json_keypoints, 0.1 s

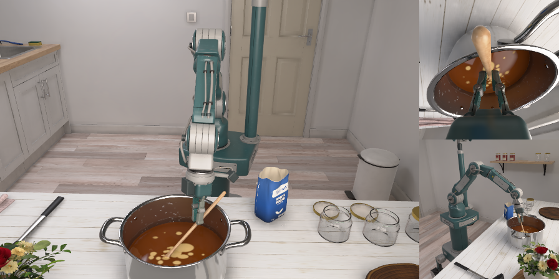R 617 150 120, 22 1 -98, 66 73 16, 8. Base. Camera 1251 371 647, -87 -26 -42, -30 96 1
{"arm": {"points": [590.8, 147.9, 237.0, 607.4, 139.3, 117.6, 626.3, 160.2, 122.1]}, "base": [0.0, 0.0, 0.000]}

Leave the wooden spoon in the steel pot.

{"arm": {"points": [590.9, 147.8, 237.0, 610.3, 142.3, 118.3, 623.5, 157.0, 121.4]}, "base": [-0.1, 0.1, 0.000]}
